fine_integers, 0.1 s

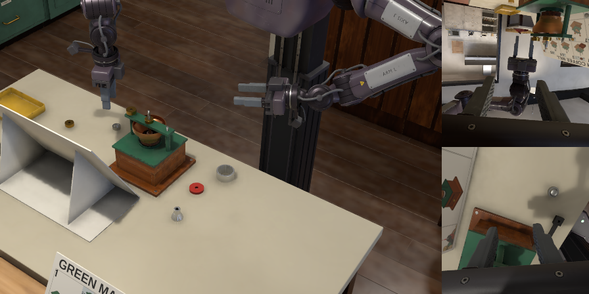R 483 -214 173, 1 0 -100, -84 -54 -1, 44. L 283 80 229, 48 -87 -12, 88 48 0, 53. Base. Camera 1402 938 1200, -60 -49 -63, -65 76 3
48294,-21437,17337,-27514,15101,-78,4412,28286,8044,22865,8985,15110,-7917,5251,0,0,0

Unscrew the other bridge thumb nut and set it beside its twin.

47879,-17261,19234,-23456,20861,-2,4412,28299,8068,22870,8983,15114,-7915,5251,-4,5,-1
